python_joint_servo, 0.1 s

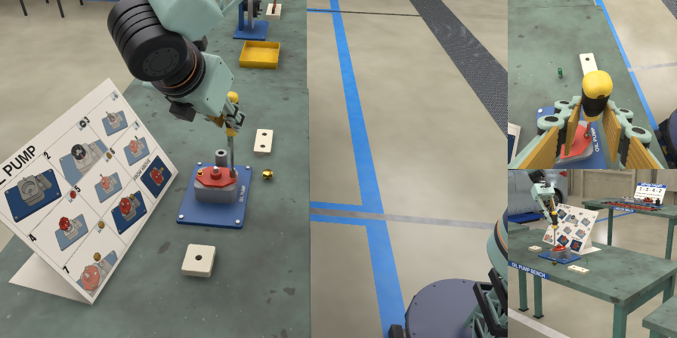R joints -13 49 83 -36 76 -41, 839 -3 240, -20 -63 -75, -95 31 0, 32. Torso joints 153. Camera 714 712 691, 7 -77 -63, -99 -10 2
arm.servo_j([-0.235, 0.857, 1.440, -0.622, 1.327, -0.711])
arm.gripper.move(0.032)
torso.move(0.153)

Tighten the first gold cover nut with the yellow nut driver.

arm.servo_j([-0.224, 0.878, 1.394, -0.588, 1.374, -0.690])
arm.gripper.move(0.026)
